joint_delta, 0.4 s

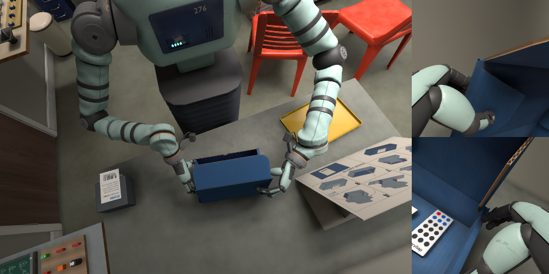R joints 19 37 -43 121 37 -89 99, 398 -115 88, 3 29 -96, 99 -14 -1, 81, tips 14 -12 102, 18 91 104, 3 89 105. L joints 29 42 -38 92 108 -31 22, 492 79 165, -12 -89 -45, -98 18 -9, 10, tips 13 -29 103, 18 -51 104, 4 -52 104. Torso joints 329. Base. Camera 555 -33 803, -38 -1 -93, 25 96 -11

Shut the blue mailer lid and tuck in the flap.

R498495489477489515494494t495507501i496484504m500500500 L524505509474564405446527t500516501i500487501m500492501 T499 B500500500
